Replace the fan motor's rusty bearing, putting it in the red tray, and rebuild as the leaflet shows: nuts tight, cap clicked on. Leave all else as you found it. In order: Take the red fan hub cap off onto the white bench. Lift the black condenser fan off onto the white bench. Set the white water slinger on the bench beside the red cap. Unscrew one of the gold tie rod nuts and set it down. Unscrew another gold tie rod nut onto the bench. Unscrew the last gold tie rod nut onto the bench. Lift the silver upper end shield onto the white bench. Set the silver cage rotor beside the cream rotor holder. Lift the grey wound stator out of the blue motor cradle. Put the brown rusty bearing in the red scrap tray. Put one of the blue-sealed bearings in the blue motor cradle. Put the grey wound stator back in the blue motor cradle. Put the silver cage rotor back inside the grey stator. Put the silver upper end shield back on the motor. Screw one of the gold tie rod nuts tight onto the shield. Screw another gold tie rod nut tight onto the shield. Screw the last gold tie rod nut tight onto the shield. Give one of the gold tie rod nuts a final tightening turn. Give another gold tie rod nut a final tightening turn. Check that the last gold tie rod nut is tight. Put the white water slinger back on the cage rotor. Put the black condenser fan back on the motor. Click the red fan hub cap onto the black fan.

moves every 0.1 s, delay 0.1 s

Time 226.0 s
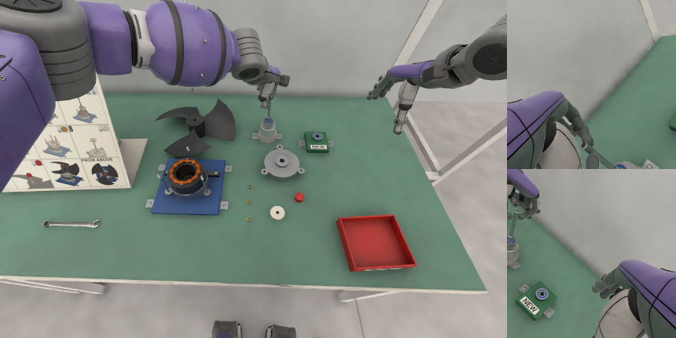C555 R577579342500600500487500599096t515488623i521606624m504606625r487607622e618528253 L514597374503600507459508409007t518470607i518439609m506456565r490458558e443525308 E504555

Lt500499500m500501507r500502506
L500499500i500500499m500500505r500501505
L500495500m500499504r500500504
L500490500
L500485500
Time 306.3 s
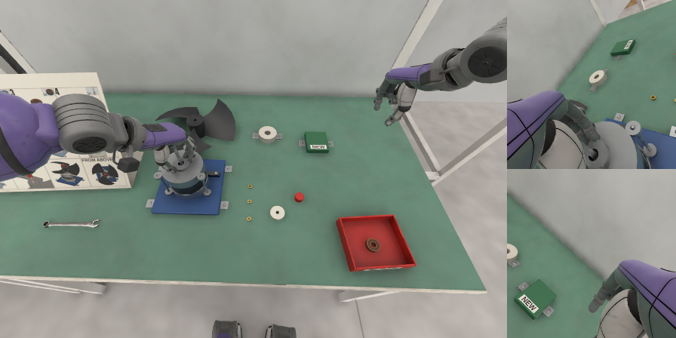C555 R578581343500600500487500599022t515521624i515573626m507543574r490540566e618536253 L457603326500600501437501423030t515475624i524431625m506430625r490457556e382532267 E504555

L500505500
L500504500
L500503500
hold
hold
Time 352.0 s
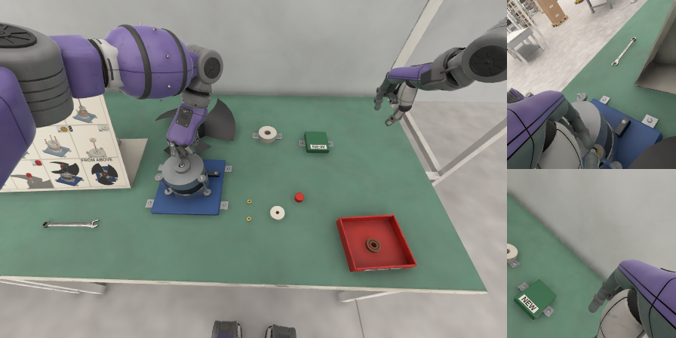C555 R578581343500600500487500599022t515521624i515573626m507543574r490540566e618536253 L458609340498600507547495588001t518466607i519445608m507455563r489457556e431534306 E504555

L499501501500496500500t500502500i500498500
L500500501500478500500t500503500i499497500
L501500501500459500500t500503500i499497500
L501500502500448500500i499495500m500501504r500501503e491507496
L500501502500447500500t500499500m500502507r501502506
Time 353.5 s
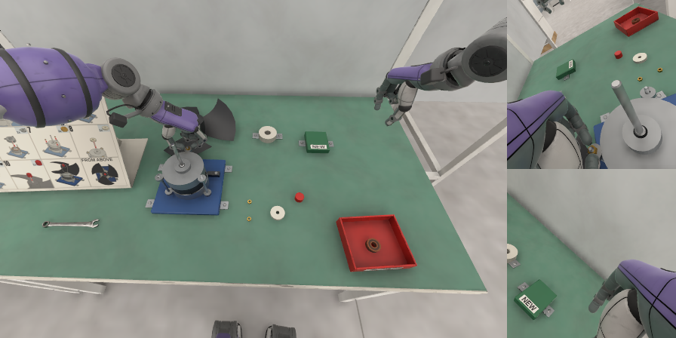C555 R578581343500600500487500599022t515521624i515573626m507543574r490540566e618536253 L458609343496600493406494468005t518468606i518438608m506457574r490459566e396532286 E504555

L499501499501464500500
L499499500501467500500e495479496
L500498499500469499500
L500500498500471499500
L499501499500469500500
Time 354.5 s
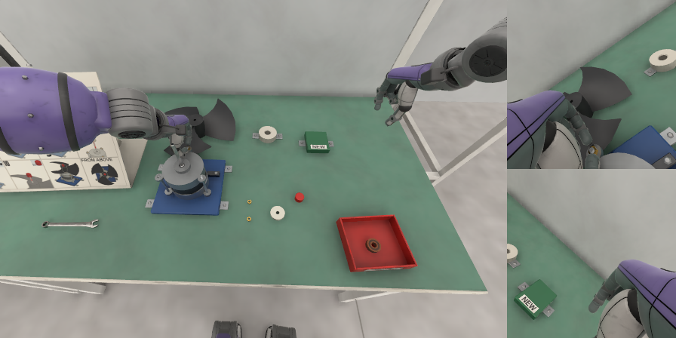C555 R578581343500600500487500599022t515521624i515573626m507543574r490540566e618536253 L457609341507600496519495402005t518468606i518438608m506457574r490459566e395530285 E504555

L500500499500447500500
L500501498500447501500e532511527
L501501498500446501500
L501501497499447501500e536511523
L501501497499446501500
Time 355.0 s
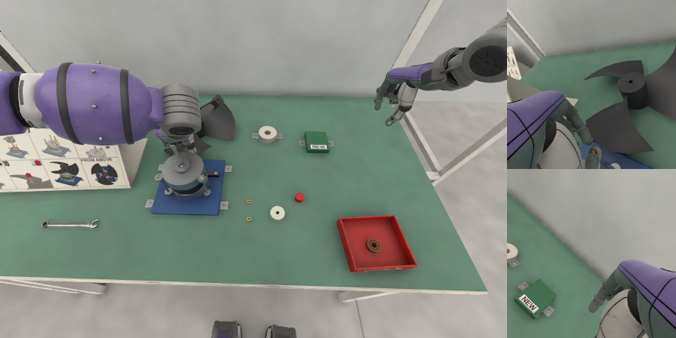C555 R578581343500600500487500599022t515521624i515573626m507543574r490540566e618536253 L456609341507600504591495459005t518468606i518438608m506457574r490459566e410536297 E504555

L502500498499453501500
L502501498499463500500
L502500499499477500500
L501500499499491500500
hold
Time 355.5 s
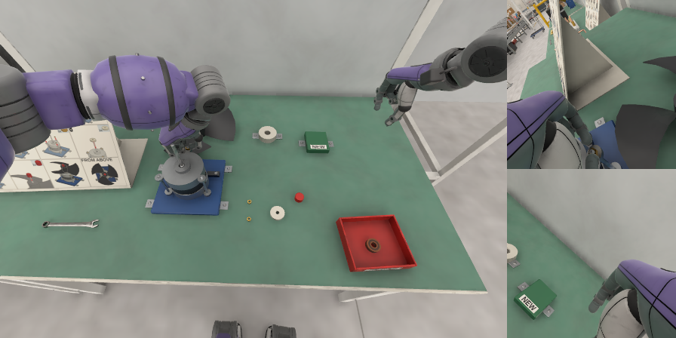C555 R578581343500600500487500599022t515521624i515573626m507543574r490540566e618536253 L457609340505600506600495504005t518468606i518438608m506457574r490459566e420541301 E504555

hold
Lt500498500i500502500
L499501500t500495500i501505500
Li501505500e500496501
Lt500501500i501506500
L499501500500501500500i500506500
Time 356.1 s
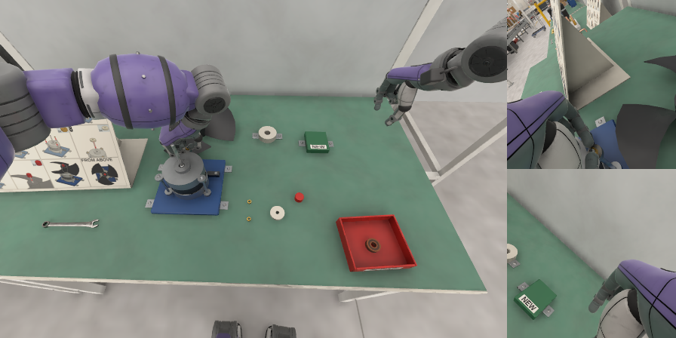C555 R578581343500600500487500599022t515521624i515573626m507543574r490540566e618536253 L457609340505600506600495504001t518466607i519444608m506457574r490459566e420540301 E504555

L499501500500502500500i500506499
L500501500500508500500t500498499i500501498
L500501500500517500500t500495498i500502497m500499498r500500498
L499501501500530500500m500500497r500500497
L498501501500541500500i501503498m500500497r500500497
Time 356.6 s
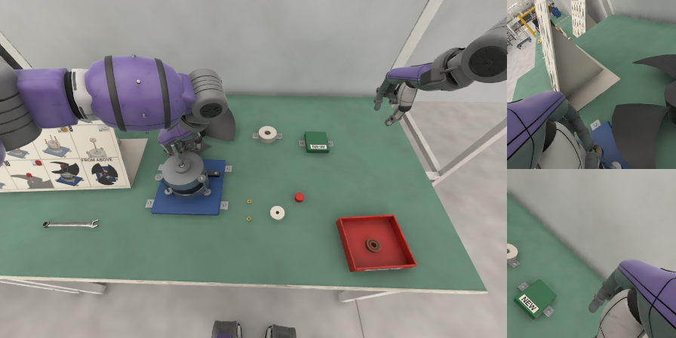C555 R578581343500600500487500599022t515521624i515573626m507543574r490540566e617536253 L457609340506600504598495479000t518466606i519445608m506456572r490459564e416539299 E504555

L498501502500547500500i501504498m500500497r500500497e472487486
L498501502500548500500t500496498i501505497m500500497r500500497
L499501502500548500500
L499501502500549500500t501495498i501506497m500500497r500499497e470489477
L500501502500549500500
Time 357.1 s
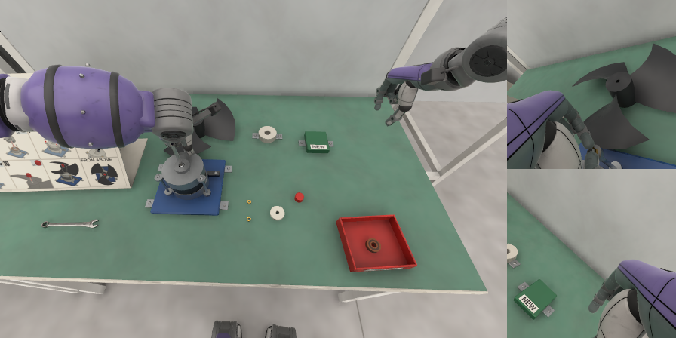C555 R578581343500600500487500599022t515521624i515573626m507543574r490540566e618536253 L457609341507600497540495408000t518466606i519445608m506456567r490459559e401533290 E504555

L500501502500548500500m500500497r500499497
L501501502500548499500e480490480
L501501501500548499500m500499497r500499498
L501501500500543500500
L501502500500538500500e500483500
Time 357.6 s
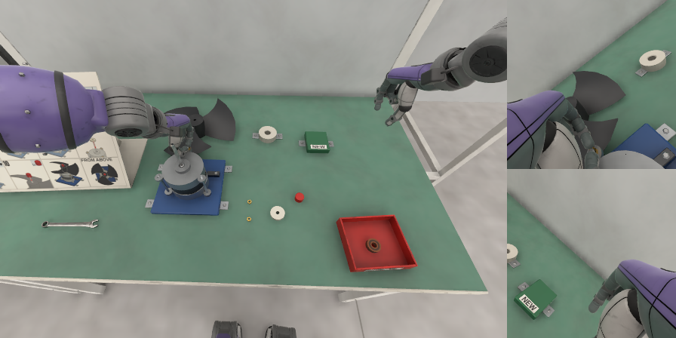C555 R578581343500600500487500599022t515521624i515573626m507543574r490540566e618536253 L457609342503600493466495406000t518465606i519445608m506456563r490457556e392527282 E504555

L501502500500534499500
L501501500500530500500
L500501500500528500500e503502504
L501501500500527500500e499518499
L501501500500530500500e500528499
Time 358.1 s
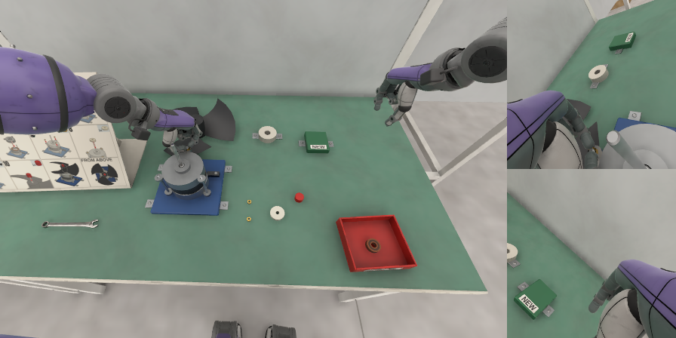C555 R578581343500600500487500599022t515521624i515573626m507543574r490540566e618536253 L457609342499600493422495437000t518465606i519445608m506455563r490457556e394525284 E504555

L501501500499536500500
L501502499499541500500
L501501499500545499500
L501501498500547499500
L501501498500549500500
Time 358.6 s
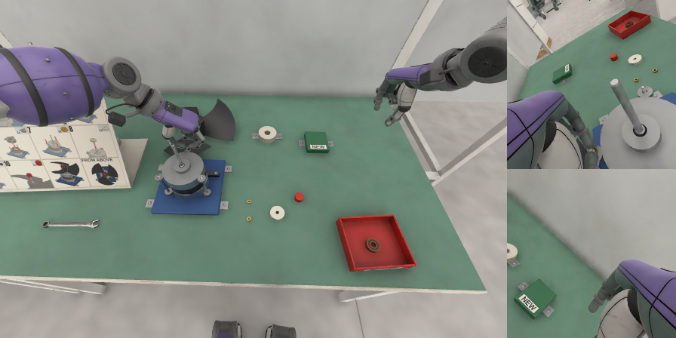C555 R578581343500600500487500599022t515521624i515573626m507543574r490540566e618536253 L458610342495600496401495515000t518465606i519445608m506455563r490457556e402536290 E504555

L501502498500548500500
L500502498500549501500e538504525
L500502497500549501500
L500502497500549501500
L499502497500549501500e535497517
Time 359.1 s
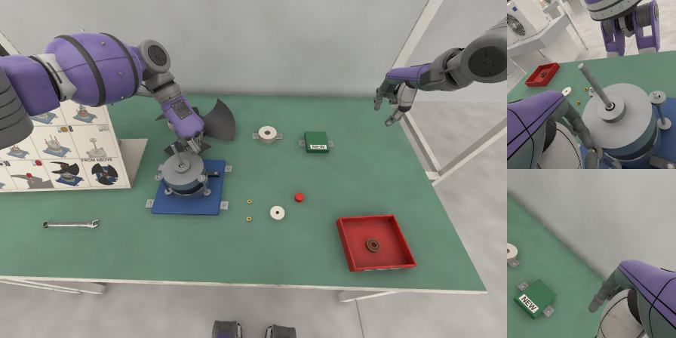C555 R578581343500600500487500599022t515521624i515573626m507543574r490540566e618536253 L459609341494600502448495585000t518466606i519445608m506455563r490457556e420539301 E504555

L499502497500549501500
L498502498500549501500
L498502498500550501500e519493508
L498502498501546501500
L498502499501539501500
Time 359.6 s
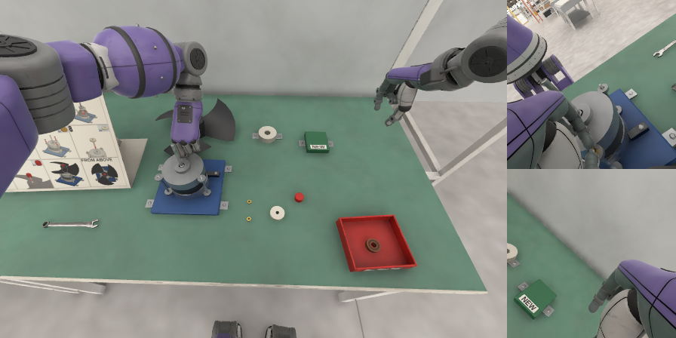C555 R578581343500600500487500599022t515521624i515573626m507543574r490540566e618536253 L458609340497600506523495597000t518466606i519445608m506455563r490457556e431535306 E504555

L498501499500527501500
L498501500500514501500
L499502500500505501500
hold
hold
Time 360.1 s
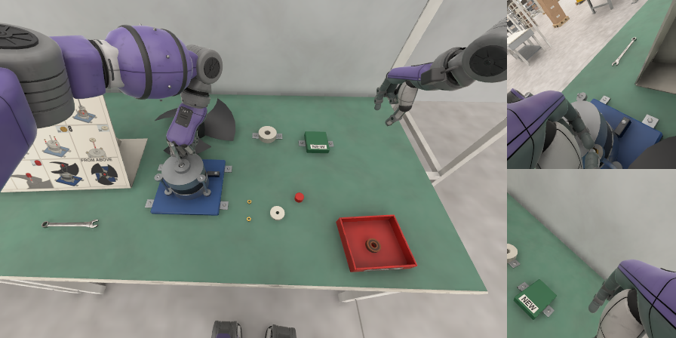C555 R578581343500600500487500599022t515521624i515573626m507543574r490540566e618536253 L458609340498600506547495588000t518466606i519445608m506455563r490457556e432534306 E504555

L500500500500500500500
hold
Lt500494497i501505498
hold
Lt499496497i500503498
Lt500499499i500501499
Lt500501500i500499500
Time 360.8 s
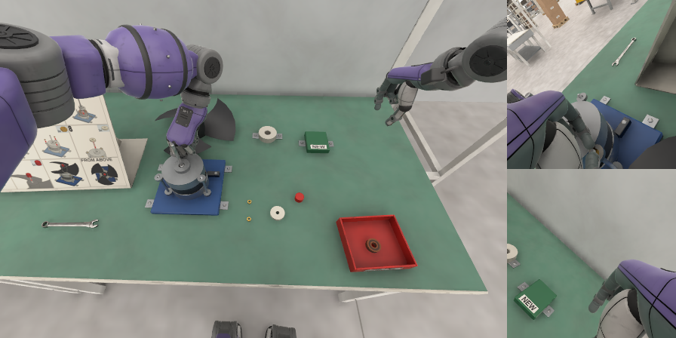C555 R578581343500600500487500599022t515521624i515573626m507543574r490540566e618536253 L458609340498600506547495588001t518466606i519445608m506455563r490457556e432534306 E504555

Lt500502500i500499500
Lt500503500i500498500
Li499494500m500501503r500501502
Lt499500500m500500506r500501505
Lm500500506r500501505
Lt500498500m500500506r500501506
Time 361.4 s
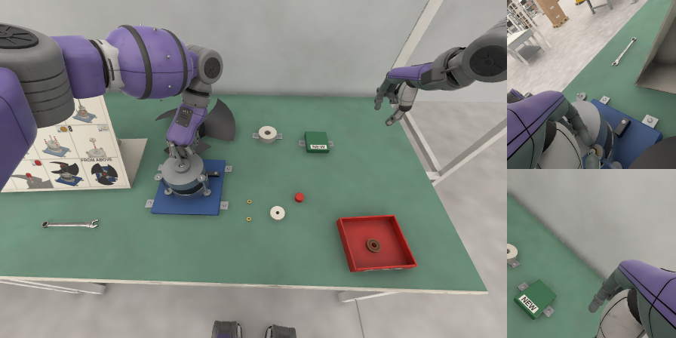C555 R578581343500600500487500599022t515521624i515573626m507543574r490540566e618536253 L458609340498600506547495588006t517468606i518439608m506456568r490458560e432534306 E504555

Lt500499500m500501505r500501505
Lr500501504
Lm500500502
Lr500500501
L500499500t500504500i500496500
L499492500m500500501
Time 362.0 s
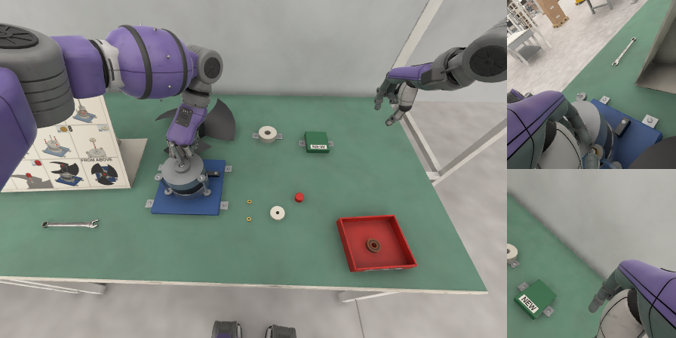C555 R578581343500600500487500599022t515521624i515573626m507543574r490540566e618536253 L458609340498600506547495588006t517468606i518438608m506457574r490460566e432534306 E504555

L499483500501500501500
L500470500
L500459500500499500500
L501451499500495500500e493474498
L505450497500489500500e495474498
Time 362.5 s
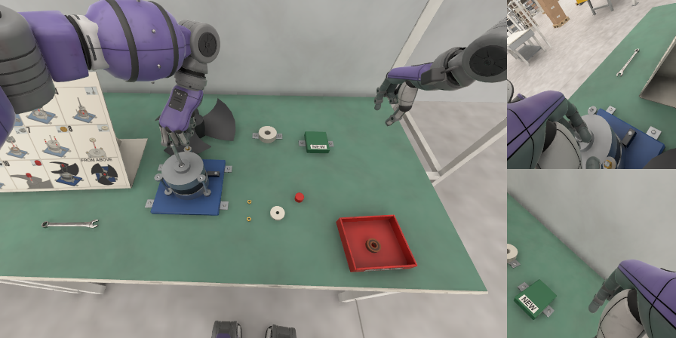C555 R578581343500600500487500599022t515521624i515573626m507543574r490540566e618536253 L458592340497600507544494589010t517471606i518435608m506457574r490460566e428525305 E504555

L511462494499477499500e496484498
L515479491499467499500e494495498
L518491490500461499500e490500497
L519497489500459499500e485503495
L518500489500458499500e481503492
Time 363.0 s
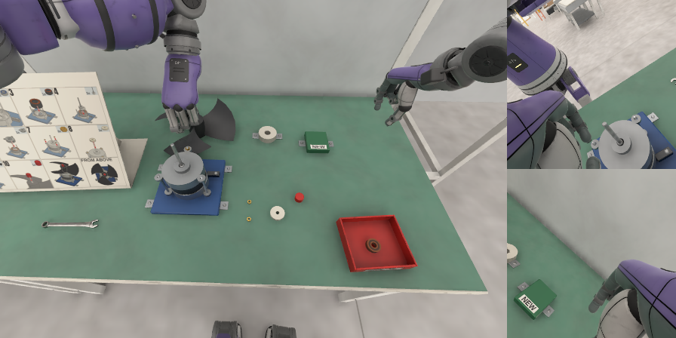C555 R578581343500600500487500599022t515521624i515573626m507543574r490540566e618536253 L466581335495600506489494599010t517471606i518435608m506457574r490460566e423521303 E504555

L519501489500457499500e477502490
L519501489500458498500e474501487
L519502489500457498500e472501485
L519499489501458499500e472497483
L519501489501458499500e474496483
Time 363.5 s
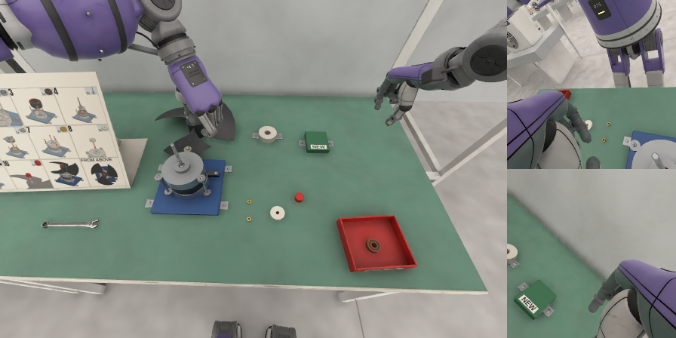C555 R578581343500600500487500599022t515521624i515573626m507543574r490540566e618536253 L475581329493600502424493564010t517471606i518435608m506457574r490460566e411520297 E504555

L519501489501458499500e476495482
L518500489501458499500e479492483
L518500489501459499500e483488485
L518502489501459499500e490484489
L518500490502462499500
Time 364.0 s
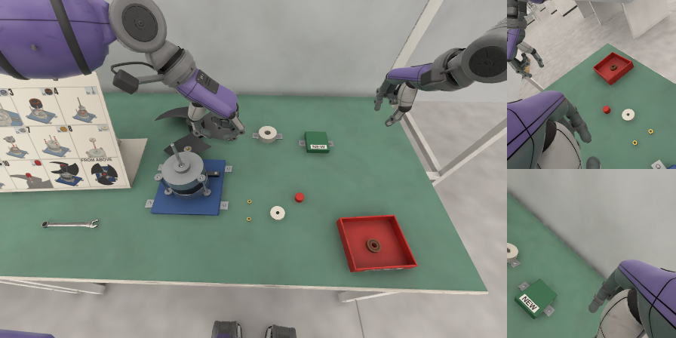C555 R578581343500600500487500599022t515521624i515573626m507543574r490540566e618536253 L486581323493600498401493487010t517471606i518435608m506457574r490460566e402515290 E504555

L517501490501464499500
L515505490500467500500e505492503
L515509490500468500500e506511508
L515517491501468500500e510523513
L513529494501470500500
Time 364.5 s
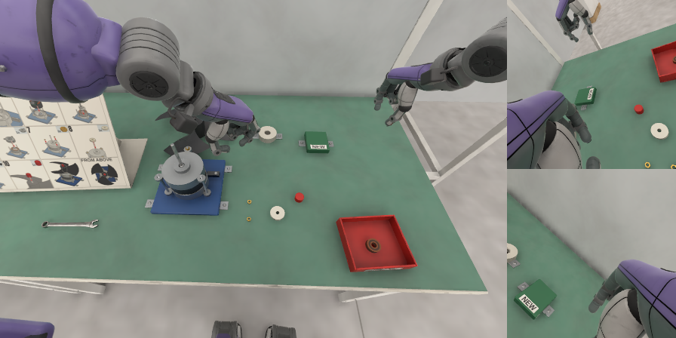C555 R578581342500600500487500599022t515521624i515573626m507543574r490540566e618536253 L493585318494600495422492438010t517471606i518435608m506457574r490460566e405515293 E504555

L511541496501476500500
L507552496500485500500
L503554498501493500500
L500551499e508532503
L499542500e506525501
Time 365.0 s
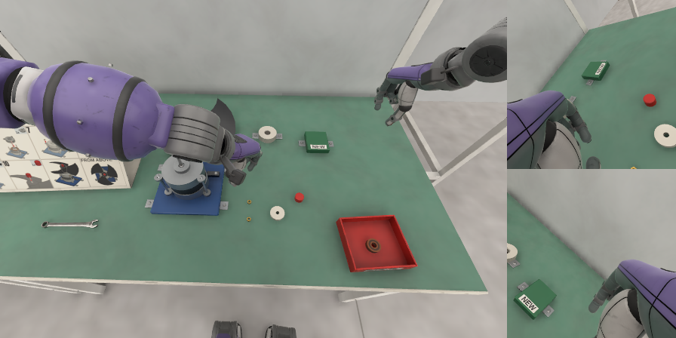C555 R578581343500600500487500599022t515521624i515573626m507543574r490540566e618536253 L496611316495600495439493421010t517471606i518435608m506457574r490460566e412533298 E504555

L499530500e504518500
L500519500e502512499
L500509500500500499500
hold
hold
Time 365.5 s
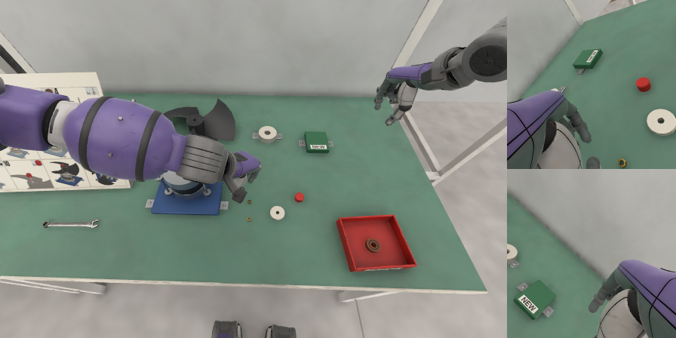C555 R578581343500600500487500599022t515521624i515573626m507543574r490540566e618536253 L496619316496600495439493421010t517471606i518435608m506457574r490460566e413538298 E504555

hold
L501505498
L503511496500501500500
L504518494
L504520493500501500500
L504521494500502500500
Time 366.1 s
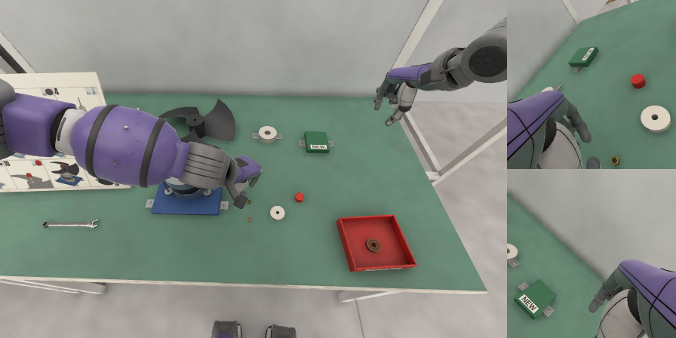C555 R578581343500600500487500599022t515521624i515573626m507543574r490540566e618536253 L497625314496600495438493422010t517471606i518435608m506457574r490460566e415543297 E504555

L503520495
L502515498e505508501
L500510499
L500505501
L500504500
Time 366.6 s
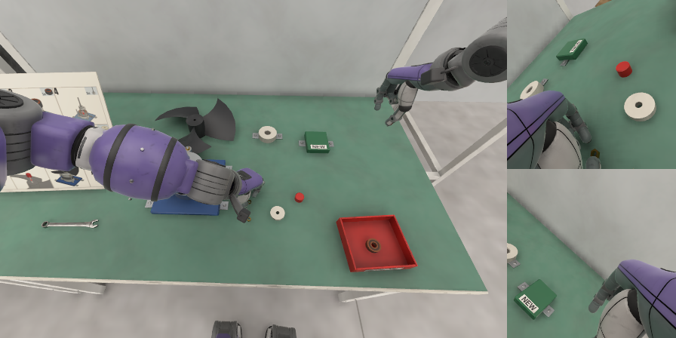C555 R578581343500600500487500599022t515521624i515573626m507543574r490540566e618536253 L498631313496600495437493423010t517471606i518435608m506457574r490460566e417547297 E504555

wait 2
Li499500500
hold
Lt500497500i500502500
Lt500495500i500505500
hold
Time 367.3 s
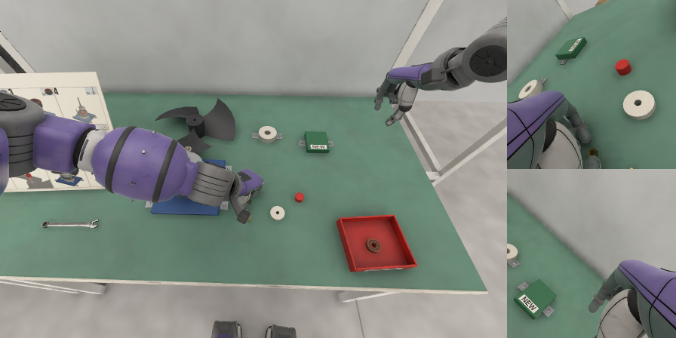C555 R578581343500600500487500599022t515521624i515573626m507543574r490540566e618536253 L498632313496600495437493423005t517468606i518438607m506457574r490460566e417548297 E504555

Li501505500
Li501505500
Lt500499500
Lt500498500i500504501
Lt500497500i500504501
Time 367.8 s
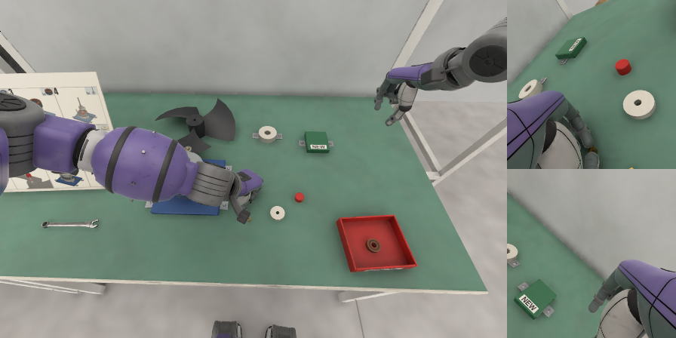C555 R578581343500600500487500599022t515521624i515573626m507543574r490540566e618536253 L498632313496600495437493423000t517465607i519444608m506457574r490460566e417548297 E504555

Lt500501500i500500499
Lt500499498i500501498m500500498r500500499
Lm500500497r500500497
L500501500t500498499i500503499m500500497
Lm500500497r500500497
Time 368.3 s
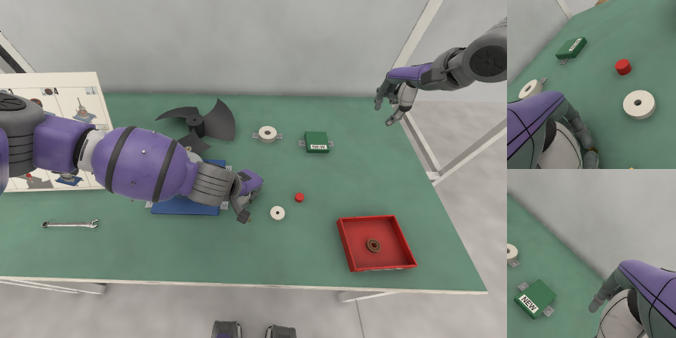C555 R578581343500600500487500599022t515521624i515573626m507543574r490540566e618536253 L498632313496600495437493423000t517465606i519444607m507457571r490460563e417548297 E504555

Lm500500497r500499498
Lr500499498
hold
hold
L500497500
L500494499
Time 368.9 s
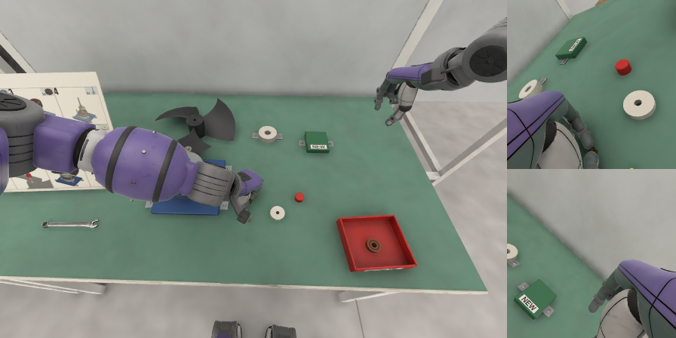C555 R578581343500600500487500599022t515521624i515573626m507543574r490540566e618536253 L498632313496600495437493423000t517465606i519445608m507457569r490459561e417548297 E504555

L500491500
L500489500
L500484501
L500477500
L500466500e495477503
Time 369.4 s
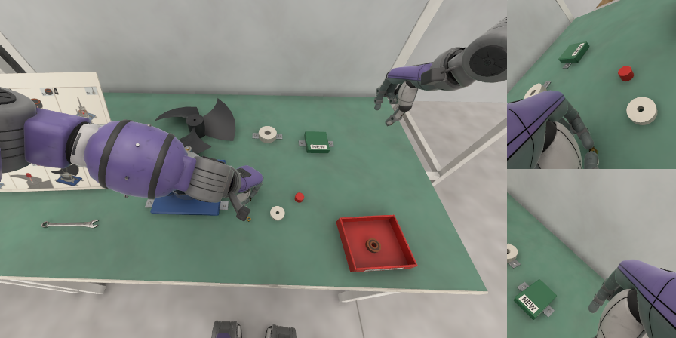C555 R578581343500600500487500599022t515521624i515573626m507543574r490540566e618536253 L498626313496600495437493423000t517465606i519445608m507457569r490459561e415543298 E504555

L499457500e494470503
L496452499499496500500e491469500
L491453497499490500500e490473497
L483463493500481500500
L475480491500472500500
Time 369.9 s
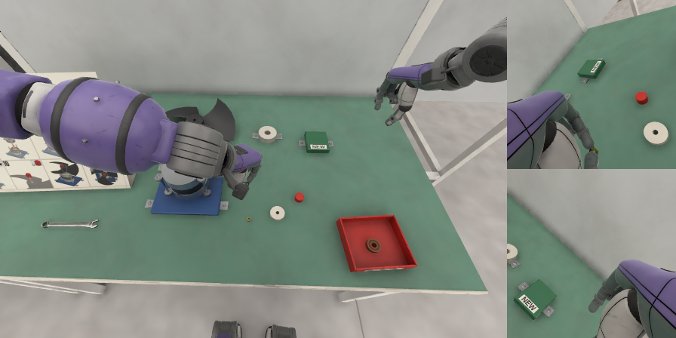C555 R578581343500600500487500599022t515521624i515573626m507543574r490540566e618536253 L495603312497600494445494417000t517465606i519445608m507457569r490459561e410530297 E504555

L471491492500467500500
L470497494499465499500e494506495
L472501497500465499500e497506497
L472501499500464500500e500508499
L473501499500465500500e501508499
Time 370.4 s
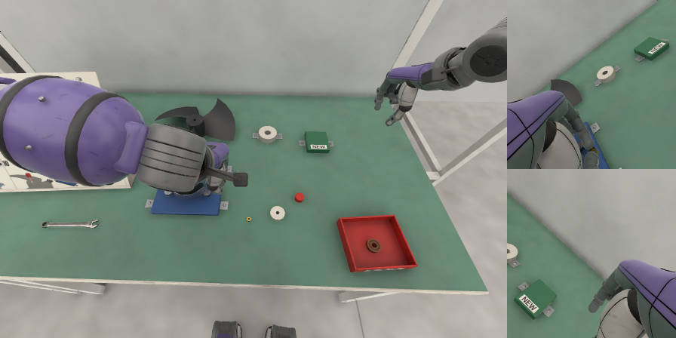C555 R578581343500600500487500599022t515521624i515573626m507543574r490540566e618536253 L481599309503600494501494400000t517465606i519445608m507457569r490459561e406533294 E504555

L473502498500465500500
L472501497501465500500
L469501495501464500500
L466501493501464500500e492506493
L463501493500464500500e488504489
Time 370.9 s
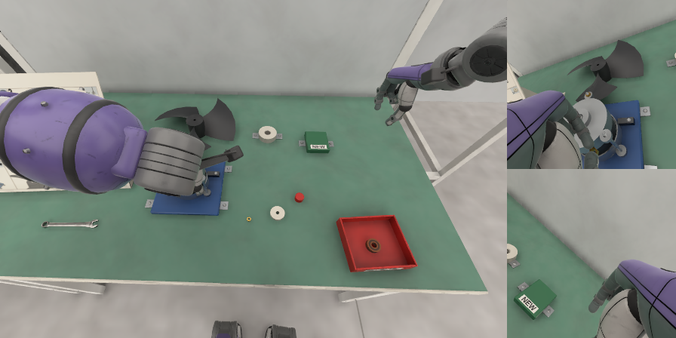C555 R578581343500600500487500599022t515521624i515573626m507543574r490540566e618536253 L466599307507600498560494420000t517465606i519445608m507457569r490459561e403538291 E504555

L463501497500466501500e486502488
L463501504500467501500e486501487
L468501514501470501500e489499490
L472501523501472500500e493498494
L478505525501477500500
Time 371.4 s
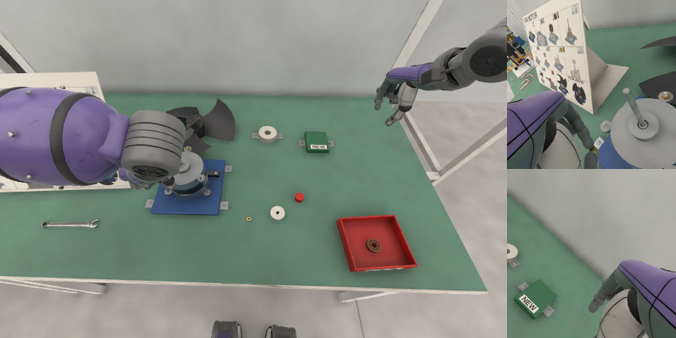C555 R578581343500600500487500599022t515521624i515573626m507543574r490540566e618536253 L448600311507600503594495466000t517465606i519445608m507457569r490459561e397538286 E504555

L484510521500483501500
L492513513500490501500
L498514505
L500509500
hold
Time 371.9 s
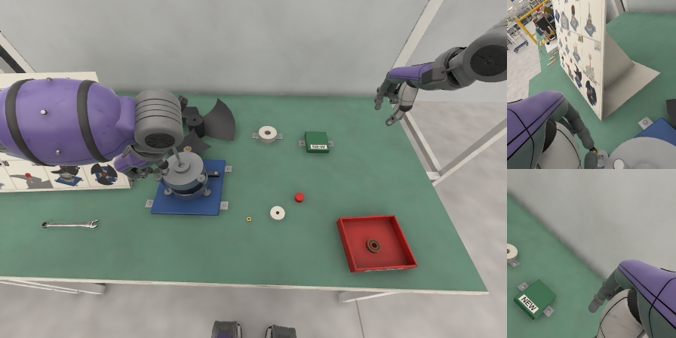C555 R578581343500600500487500599022t515521624i515573626m507543574r490540566e618536253 L443605318505600504599495487000t517465606i519445608m507457569r490459561e398540286 E504555

hold
hold
hold
L500501501
L500502501
L500503500
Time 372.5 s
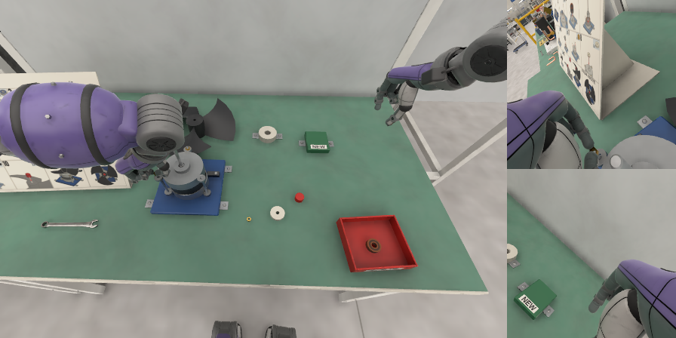C555 R578581343500600500487500599022t515521624i515573626m507543574r490540566e618536253 L442606318505600504599495487000t517465606i519445608m507457569r490459561e398540286 E504555

hold
L500502500
hold
hold
L500501500
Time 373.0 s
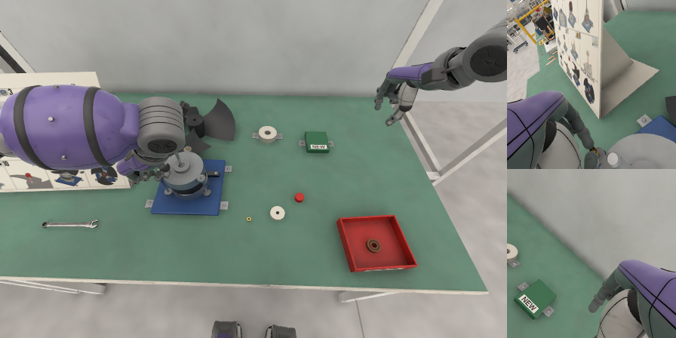C555 R578581343500600500487500599022t515521624i515573626m507543574r490540566e618536253 L442607318505600504599495487000t517465606i519445608m507457569r490459561e398540286 E504555

L500502500
hold
L500501500
L500501500
hold
L500501500
